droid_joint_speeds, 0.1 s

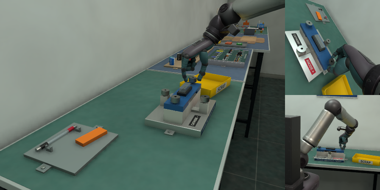R joints 45 36 32 80 17 52 -72, 600 -124 103, -1 -1 -100, 74 68 -1, 18, tips 15 24 124, 15 71 126, 7 43 72, -10 41 63, -21 39 57. Torso joints 555. Camera 269 613 346, 56 -75 -36, -80 -60 0

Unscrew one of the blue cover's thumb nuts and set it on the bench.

[-0.85, -0.50, -0.89, 0.52, -0.29, -0.95, 2.00, 0.81, 0.000, 0.000, 0.000, 0.000, 0.000, 0.000, 0.000, 0.006, 0.012, 0.000, 0.000, 0.000, 0.000, 0.000, 0.000, 0.000]
